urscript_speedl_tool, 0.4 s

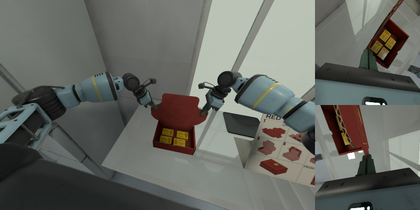R 251 407 415, -26 96 3, 23 3 97, 2. L -12 405 457, 53 84 11, 24 -3 -97, 2. Base. Head 14 40. Camera 595, 0 65 76, 100 0 0

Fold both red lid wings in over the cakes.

speedl(in_tool([0.010, -0.048, 0.007, -0.43, 0.03, 0.93]), a=5) # right
rq_move(247) # right
speedl(in_tool([-0.008, 0.040, -0.002, 0.54, 0.10, -0.52]), a=5) # left
rq_move(247) # left
set_base([0.000, 0.000, 0.000])
set_head([0.00, 0.00])
